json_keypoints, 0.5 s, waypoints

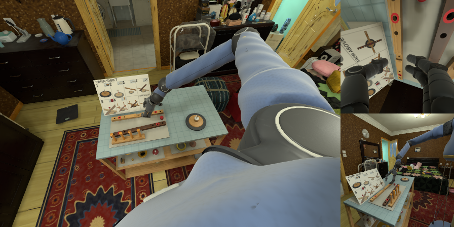R 775 -257 116, 48 22 -85, -81 49 -33, 46, tips 0 -35 176, 15 33 178, -15 33 178. Base. Head -34 52. Camera 118 -50 940, 50 -34 -80, -56 -83 0
{"arm": {"points": [717.0, -283.5, 217.3, 801.7, -272.9, 126.7, 748.6, -240.6, 104.8], "thumb": [0.0, -35.2, 176.4], "index": [15.2, 33.2, 177.8], "middle": [-15.2, 33.1, 178.0]}, "base": [0.0, 0.0, 0.000], "head": [-0.599, 0.915]}

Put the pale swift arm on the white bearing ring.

{"arm": {"points": [834.8, -182.3, 216.8, 871.0, -192.7, 98.1, 810.0, -165.6, 95.9], "thumb": [0.0, -35.0, 176.1], "index": [15.2, 33.9, 177.8], "middle": [-15.2, 32.8, 178.0]}, "base": [0.0, -0.1, 0.000]}
